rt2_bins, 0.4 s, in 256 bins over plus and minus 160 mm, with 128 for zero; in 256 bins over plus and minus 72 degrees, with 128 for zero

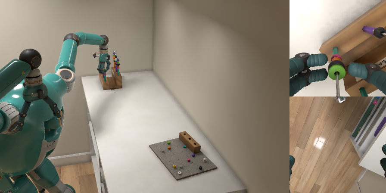R 278 -284 1166, -1 0 -100, 47 88 0, 126, tips 0 -75 146, 12 74 147, -12 74 147. L 59 811 920, -2 4 -100, 12 99 4, 26, tips 0 22 129, 12 -21 131, -12 -21 130. Base. Camera 961 -1198 1772, -26 86 -43, 96 29 0

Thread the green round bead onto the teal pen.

0 128 128 128 128 128 128 0 128 128 128 128 128 128 128 128 128 128 128 148 127 128 128 202 128 128 128 128 128 128 128 128 128 128 128 128
